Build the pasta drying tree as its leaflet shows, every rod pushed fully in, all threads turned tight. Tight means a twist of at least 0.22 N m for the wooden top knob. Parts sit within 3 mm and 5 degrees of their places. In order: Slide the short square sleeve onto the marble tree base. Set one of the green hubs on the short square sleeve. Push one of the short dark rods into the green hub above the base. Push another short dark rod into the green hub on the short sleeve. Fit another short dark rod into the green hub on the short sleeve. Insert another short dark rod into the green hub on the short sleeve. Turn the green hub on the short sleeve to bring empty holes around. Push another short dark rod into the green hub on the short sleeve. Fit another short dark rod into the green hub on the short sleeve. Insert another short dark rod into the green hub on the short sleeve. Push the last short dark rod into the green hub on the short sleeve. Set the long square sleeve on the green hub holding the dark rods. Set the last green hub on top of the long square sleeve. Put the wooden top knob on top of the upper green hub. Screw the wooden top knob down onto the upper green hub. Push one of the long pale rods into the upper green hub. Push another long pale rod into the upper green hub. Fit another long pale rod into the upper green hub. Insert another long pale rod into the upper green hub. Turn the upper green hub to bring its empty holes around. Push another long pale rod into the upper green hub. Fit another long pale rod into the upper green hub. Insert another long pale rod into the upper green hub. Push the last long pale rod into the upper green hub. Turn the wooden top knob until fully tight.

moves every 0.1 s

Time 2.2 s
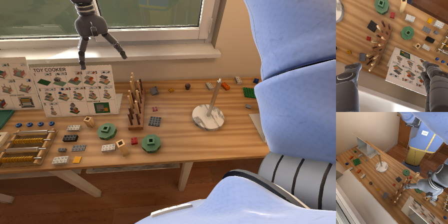C549 R425584405499600500408499460152t500408677i515590678m485590678e529471376

R500499499
B499502497
B498508491
R499498497 B497515482
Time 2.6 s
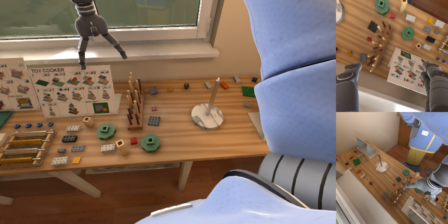C549 R425585405499600499408499460152t500408677i515590678m485590678e528471376

B495523472
B493530463
B492537455
B492544447
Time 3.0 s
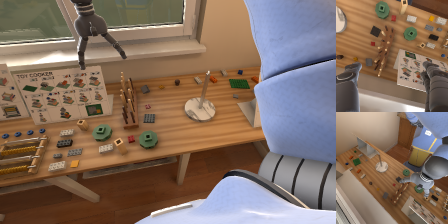C549 R425584405499600499408499460152t500408677i515590678m485590678e527471377

B491549440
B490554434
B489558429
B489562425
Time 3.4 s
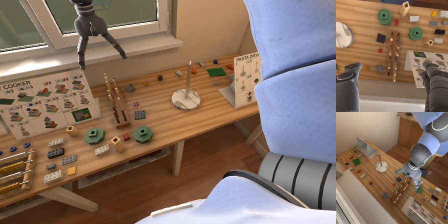C549 R425584405499600499408499460152t500408677i515590678m485590678e527471378

B489564422
B488566421
B488566420
B489566420
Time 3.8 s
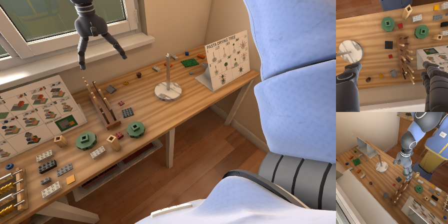C549 R425584405499600499408499460152t500408677i515590678m485590678e529471376

B489565422
B489562424
B489559428
B490555433
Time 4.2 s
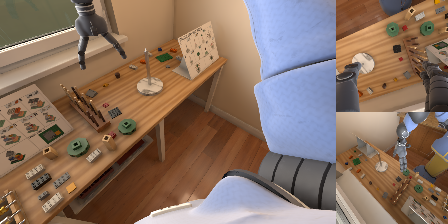C549 R425584405499600499408499460152t500408677i515590678m485590678e529471376

B491550439
B491545446
B492539453
B493532461
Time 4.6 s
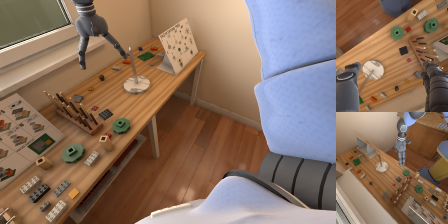C549 R426584405499600499408499460152t500408677i515590678m485590678e529471378

B495525470
B496517479
B498509489
hold
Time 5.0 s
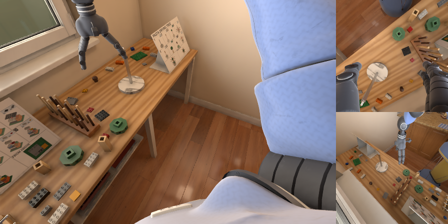C549 R426584405499600499408499460152t500408677i515590678m485590678e530471376

hold
hold
hold
hold
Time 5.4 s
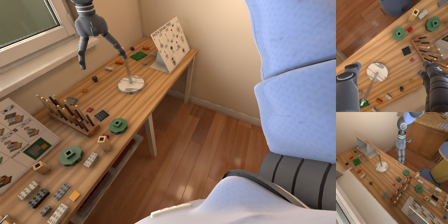C549 R425584405499600499408499460152t500408677i515590678m485590678e529471376

hold
hold
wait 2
R499500496500498500500
R498503493499494501500
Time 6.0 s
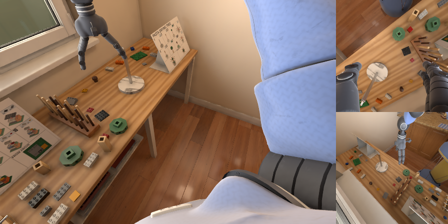C549 R425585404499600499409499459152t500408677i515590678m485590678e529471376

R497507489499490502500e504511508
R497510485498486502500e506515511
R496512481497482503500e507517511
R495513477497479505500e509519512
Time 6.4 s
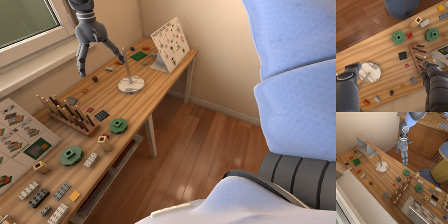C549 R424589399496600496420494441152t500408677i515590678m485590678e532476379

R495513474498476506500e512522514
R495513473498474507500e513524515
R495514470498472507500e513526515
R495512469498471508500e515527515
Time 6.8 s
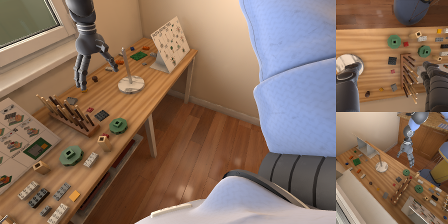C549 R422595387489599490450486415152t500408677i515590678m485590678e537485385

R496510468498471509500e517527515
R497508469499472510500e518528514
R497506470500473511500e518527512
R498504472501475511500e518526511
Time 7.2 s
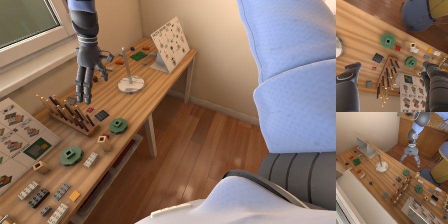C549 R420599375482597484487482403152t500408677i515590678m485590678e544495390

R499502474501477510500e516525510
R499501477501479509500e514522508
R499501480501482508500e513520507
R500499484501485507500e512518506
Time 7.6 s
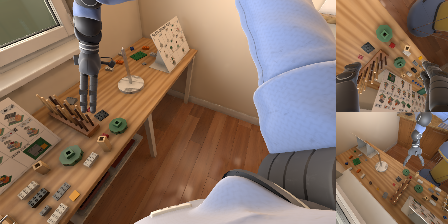C549 R420601364473594479527486405152t500408677i515590678m485590678e550504393

R500499487501489506500e510514504
R500499491501493504500e508510503
R500499494500496502500
hold
